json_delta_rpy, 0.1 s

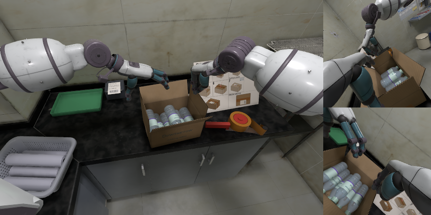R 724 67 251, 2 -1 -100, 70 72 0, 0, tips 18 59 147, 34 58 153, 4 68 155. L 620 265 263, 14 -15 -98, -57 79 -20, 119, tips 21 27 144, 30 -143 146, 6 -143 147. Base. Head 20 46. Camera 157 29 701, 65 24 -72, 35 -94 0

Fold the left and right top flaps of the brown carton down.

{"right": {"position": {"x": 8.3, "y": -10.2, "z": -0.2}, "rotation": {"roll": 3.0, "pitch": 2.3, "yaw": 0.1}}}
